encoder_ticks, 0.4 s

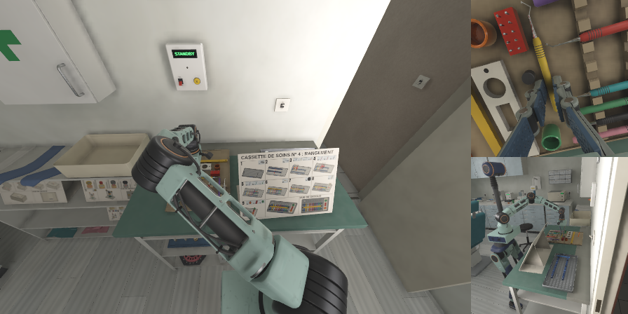R joints -57 65 -49 75 50 63 93, 552 304 29, 0 -1 -100, -100 1 0, 13. Torso joints 422. Base. Camera 2 132 683, 72 -3 -69, -4 -100 0
1394,2785,1486,2901,2619,2762,3102,13,422,0,0,2048

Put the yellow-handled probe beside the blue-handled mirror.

1394,2785,1486,2900,2618,2763,3103,7,422,0,0,2048
